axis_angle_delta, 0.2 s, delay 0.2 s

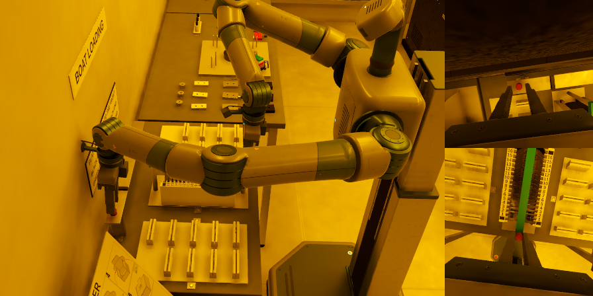R 411 -2 139, 8 0 -100, 0 -100 0, 19. L 798 210 145, 9 0 -100, 0 -100 0, 36. Base. Camera 476 1219 1191, 1 -77 -63, -100 -2 2

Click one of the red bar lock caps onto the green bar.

right position: -0.1 0.0 -1.5; rotation: 0.73 0.68 0.08 0.1; gripper: 0.0
left position: 0.0 0.0 0.0
base: 0.0 0.0 0.0
